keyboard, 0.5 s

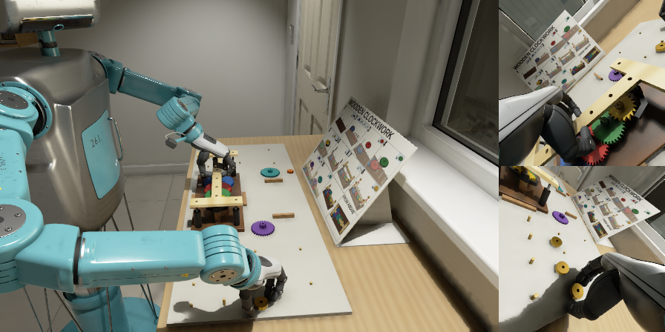R 18 540 474, 0 100 0, 72 0 69, 40, tips 15 20 124, 24 74 125, 7 74 125. L -98 475 863, 2 100 0, -100 2 -6, 11, tips 17 -29 106, 18 -64 108, 7 -45 63. Base. Camera 564, 0 45 89, 100 1 0

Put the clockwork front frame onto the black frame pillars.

L> f4 i2 x11
